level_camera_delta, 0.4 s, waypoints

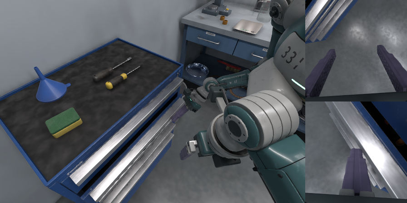R 95 623 451, -63 74 -22, -28 5 96, 0. L 115 377 168, -3 97 25, 99 0 14, 80. Camera 724, -1 74 67, 100 1 0

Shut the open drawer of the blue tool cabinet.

R474498521501501501500 L499500500
